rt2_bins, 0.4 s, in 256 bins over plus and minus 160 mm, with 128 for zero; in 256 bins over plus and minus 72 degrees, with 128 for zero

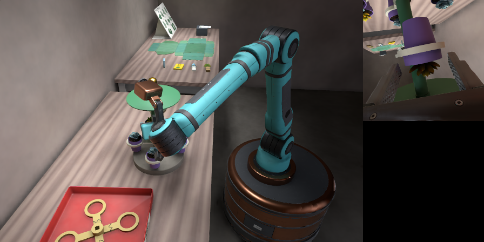R 717 156 234, 9 -92 -38, 100 9 0, 71. Base. Camera 779 913 747, -18 -81 -56, -97 22 -1

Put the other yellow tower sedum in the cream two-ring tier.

0 103 169 152 128 128 141 76 128 128 128
